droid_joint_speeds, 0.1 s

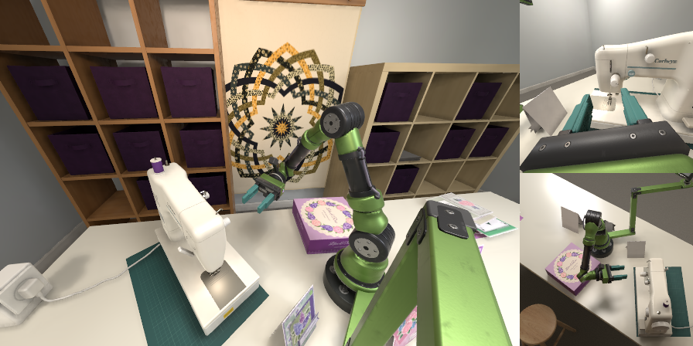R joints 8 22 -16 121 26 124 -20, 325 88 228, 0 99 -17, 99 3 16, 52. Camera 36 428 575, 54 -70 -47, -79 -61 0

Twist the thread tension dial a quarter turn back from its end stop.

[-0.06, 0.22, 0.02, 0.31, 0.54, 0.04, 0.01, 0.45]
